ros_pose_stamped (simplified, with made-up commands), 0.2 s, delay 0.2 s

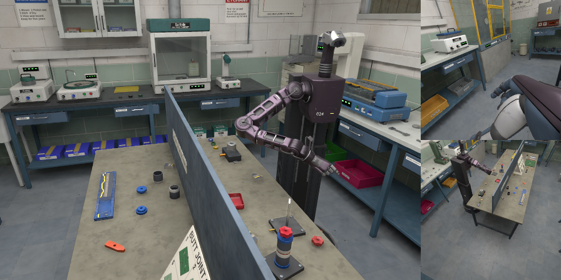R 356 -54 151, -33 67 -66, 90 44 0, 46, tips 13 -1 105, 13 79 106, 5 37 62, -8 33 56, -18 32 50. Base. Camera 1480 -681 812, -91 6 -40, 7 100 -1
pose: {position: {x: 0.3565, y: -0.0542, z: 0.1505}, orientation: {x: -0.482, y: -0.774, z: -0.218, w: 0.348}}
gripper: {position: 0.0461}
thumb: {thumb_x: 0.0130, thumb_y: -0.0008, thumb_z: 0.1046}
index: {index_x: 0.0126, index_y: 0.0788, index_z: 0.1056}
middle: {middle_x: 0.0053, middle_y: 0.0370, middle_z: 0.0620}
ring: {ring_x: -0.0081, ring_y: 0.0334, ring_z: 0.0556}
little: {little_x: -0.0180, little_y: 0.0323, little_z: 0.0499}
base: {forward: 0.0000, left: 0.0000, turn_left: 0.000}

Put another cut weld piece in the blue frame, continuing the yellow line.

pose: {position: {x: 0.3564, y: -0.0546, z: 0.1505}, orientation: {x: -0.482, y: -0.774, z: -0.218, w: 0.348}}
gripper: {position: 0.0456}
thumb: {thumb_x: 0.0129, thumb_y: -0.0012, thumb_z: 0.1046}
index: {index_x: 0.0126, index_y: 0.0790, index_z: 0.1056}
middle: {middle_x: 0.0053, middle_y: 0.0368, middle_z: 0.0615}
ring: {ring_x: -0.0081, ring_y: 0.0334, ring_z: 0.0551}
little: {little_x: -0.0176, little_y: 0.0324, little_z: 0.0492}
base: {forward: 0.1058, left: 0.0117, turn_left: -0.017}
